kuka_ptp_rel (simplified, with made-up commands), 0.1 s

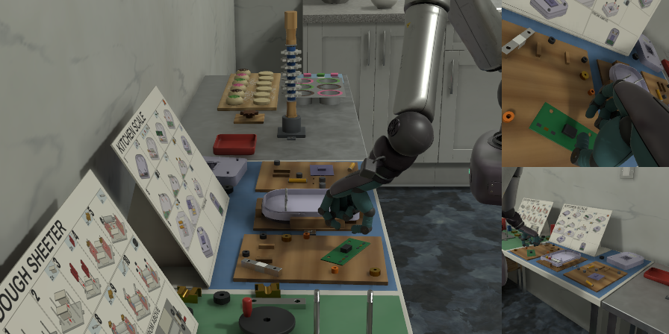R joints -33 39 35 113 -78 59 136, 356 323 44, 0 0 -100, 96 -27 0, 12, tips 17 28 106, 17 66 108, 6 43 74, -10 40 66, -22 39 60. Torso joints 638. Base. Camera 60 1636 641, 33 -89 -33, -94 -34 -2

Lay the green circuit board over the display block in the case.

PTP_REL {A1 -0.13, A2 0.97, A3 -0.18, A4 -0.09, A5 -1.01, A6 -0.15, A7 0.93}
GRIP(12.3)
SET_torso({t1 1.2})
